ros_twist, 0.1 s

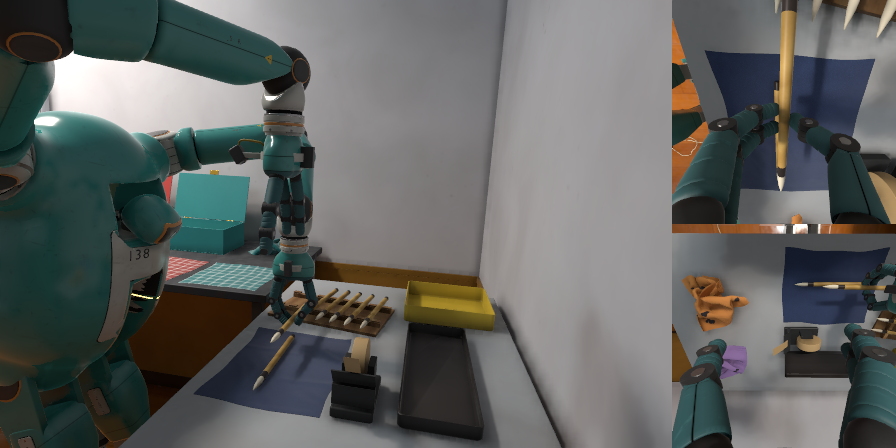R 464 -164 292, 0 0 -100, 0 100 0, 126, tips 0 -75 146, 12 74 147, -12 74 147. L 427 69 64, 1 -1 -100, 100 -9 1, 7, tips 0 13 145, 12 -12 146, -12 -11 147. Base. Camera 640 -789 420, -15 98 -17, 99 15 5

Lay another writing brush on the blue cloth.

right_twist: {linear: {x: 0.000, y: 0.000, z: 0.000}, angular: {x: 0.00, y: 0.00, z: 0.00}}
right_gripper: {position: 0.126}
right_thumb: {thumb_x: 0.000, thumb_y: 0.000, thumb_z: 0.000}
right_index: {index_x: 0.000, index_y: 0.000, index_z: 0.000}
right_middle: {middle_x: 0.000, middle_y: 0.000, middle_z: 0.000}
left_twist: {linear: {x: 0.005, y: -0.168, z: -0.012}, angular: {x: -0.01, y: 0.01, z: 0.12}}
left_gripper: {position: 0.000}
left_thumb: {thumb_x: 0.000, thumb_y: 0.000, thumb_z: 0.000}
left_index: {index_x: 0.000, index_y: 0.000, index_z: 0.000}
left_middle: {middle_x: 0.000, middle_y: 0.000, middle_z: 0.000}
cmd_vel: {linear: {x: 0.000, y: 0.000}, angular: {z: 0.00}}
